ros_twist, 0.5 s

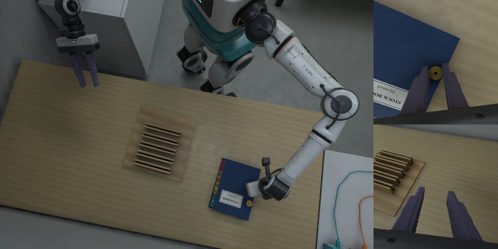R 606 12 225, 34 69 -64, 84 -53 -13, 41. L 268 667 46, 0 0 -100, -95 32 0, 23. Base. Camera 476 479 1106, -10 -16 -98, -84 54 0

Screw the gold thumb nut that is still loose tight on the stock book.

right_twist: {linear: {x: 0.000, y: 0.000, z: 0.000}, angular: {x: 0.00, y: 0.00, z: 0.00}}
right_gripper: {position: 0.041}
left_twist: {linear: {x: 0.000, y: 0.000, z: -0.001}, angular: {x: 0.01, y: 0.00, z: -1.04}}
left_gripper: {position: 0.039}
cmd_vel: {linear: {x: 0.000, y: 0.000}, angular: {z: 0.000}}
